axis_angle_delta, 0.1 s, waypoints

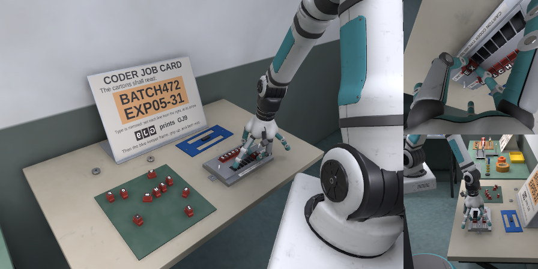R 306 -362 36, 4 -3 -100, 82 -58 5, 89, tips 0 -22 146, 112 -36 129, 10 15 148, -69 95 129, -112 -36 129. Camera 174 427 604, 33 -77 -55, -90 -43 6

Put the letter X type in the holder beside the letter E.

position: 0.6 0.4 2.2; rotation: -0.82 0.53 -0.21 0.9; gripper: 9.1; thumb: 0.0 0.0 0.0; index: 0.0 0.0 0.0; middle: 0.0 0.1 -0.1; ring: 0.0 0.0 0.0; little: 0.0 0.0 0.0
